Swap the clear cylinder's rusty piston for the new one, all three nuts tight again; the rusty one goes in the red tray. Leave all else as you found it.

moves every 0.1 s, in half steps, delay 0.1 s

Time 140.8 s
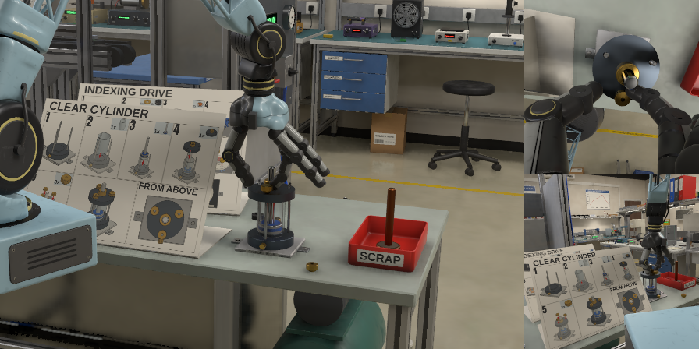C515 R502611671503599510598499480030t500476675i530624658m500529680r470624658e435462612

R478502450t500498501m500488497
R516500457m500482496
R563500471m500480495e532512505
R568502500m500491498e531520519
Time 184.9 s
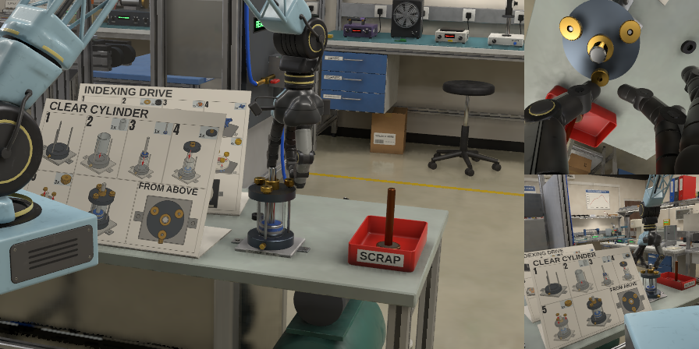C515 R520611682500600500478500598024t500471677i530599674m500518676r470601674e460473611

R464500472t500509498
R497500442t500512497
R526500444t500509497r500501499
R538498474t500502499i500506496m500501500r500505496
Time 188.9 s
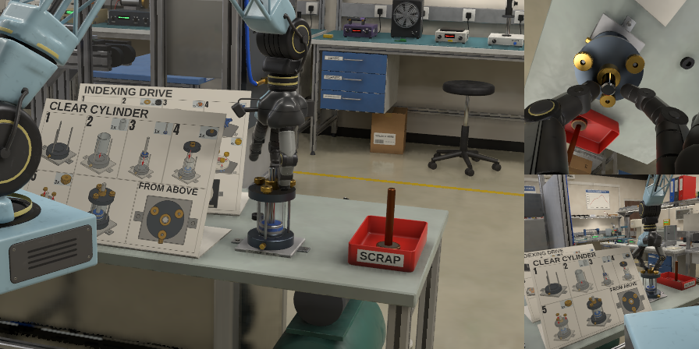C515 R513611676500600500478500598026t500474676i530624657m500523678r470624657e456468607

R546502496
R555500495t500498501m500491498e520516510
R540502511m500486497
R511500534m500482496
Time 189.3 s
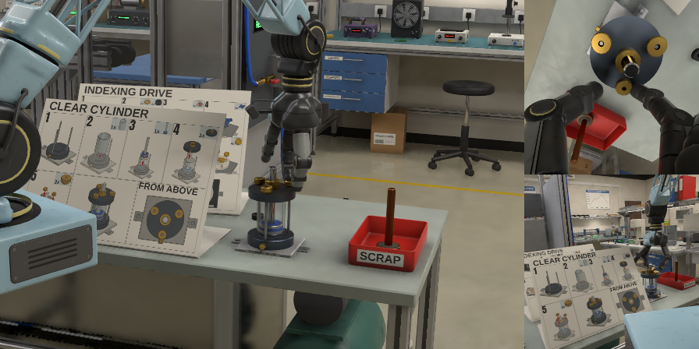C515 R521611673500600500478500598036t500476675i530624657m500536681r470624657e460470606

R496500538m500486496
R495500519m500498499
Rm500503501
Rm500505502
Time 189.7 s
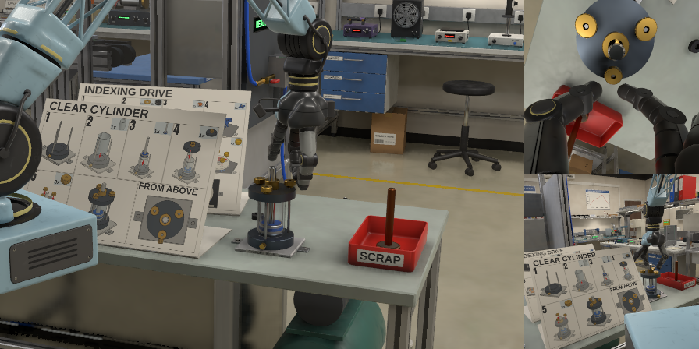C515 R523611679500600500479500598019t500475676i530624657m500518676r470624657e461472610

hold
hold
R497500520m500501500
R491500534
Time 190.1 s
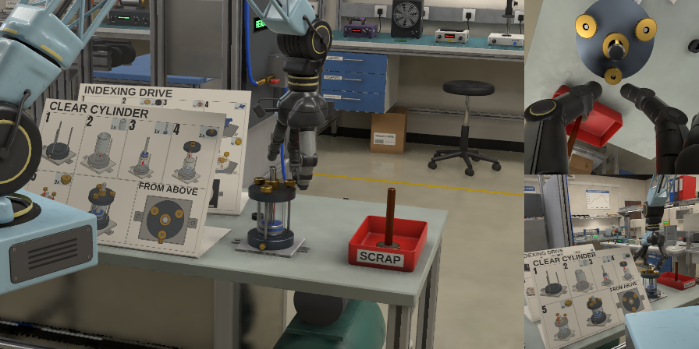C515 R522611678500600500479500598024t500475676i530624657m500522678r470624657e461472610

R477500526
R463500502
R449500493
R442502493
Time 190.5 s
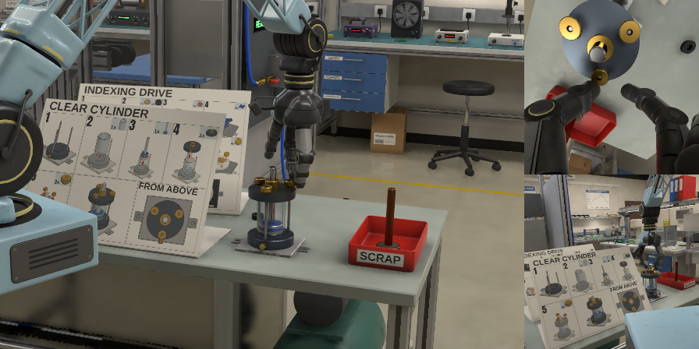C515 R520611682500600500478500598029t500471677i530624657m500523678r470624657e460472611

R465502473t500509498
R497500442t500512497
R526498444
R537500476t500502500
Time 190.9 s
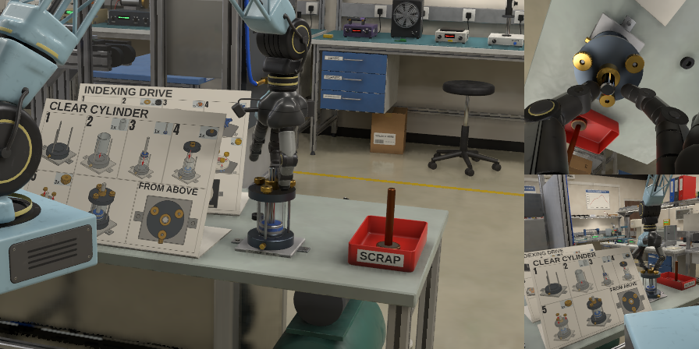C515 R513611676500600500478500598025t500474676i530624657m500523678r470624657e456468607

R547502496t500499501
R554502499t500498501m500492498
R536500528m500487497
R504500567m500482496
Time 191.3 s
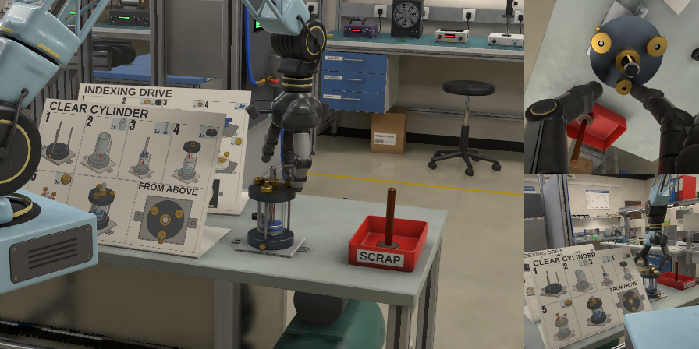C515 R519611674500600500478500597036t500476676i530624657m500535681r470624657e460470606

R473500563
R459500524m500499500
R450498496m500503501
R442502493t500504499m500504501
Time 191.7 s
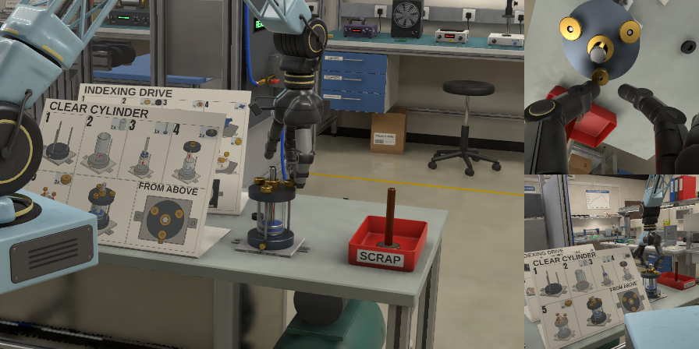C515 R521611682500600499479501598023t500472677i530624657m500519677r470624657e460472611

R464504472t500508498
R499504443t500511497
R526500444t500509497
R537498476t500502499
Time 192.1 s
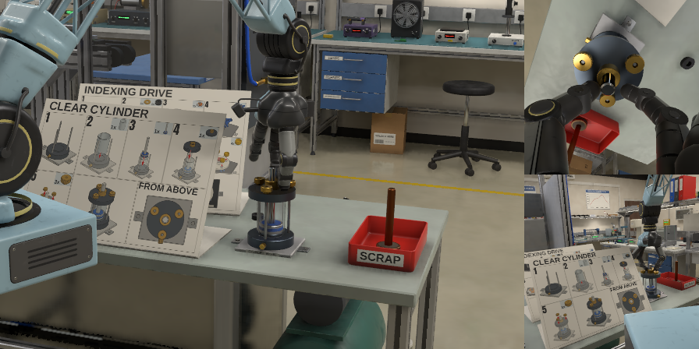C515 R513611678500600500478501598026t500472677i530624657m500522678r470624657e456468607

R546500496t500499500
R555500498m500492498
R536502528t500498501m500487497
R504500566m500483496
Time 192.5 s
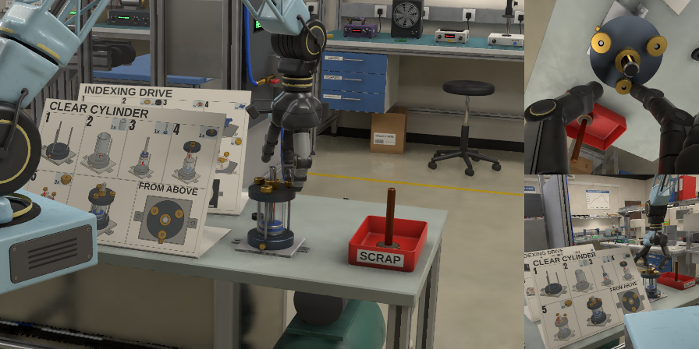C515 R521611674500600500478500598035t500476675i530624657m500535680r470624657e460470606

R473500563
R459500524m500499500
R450500496m500503501
R442502493
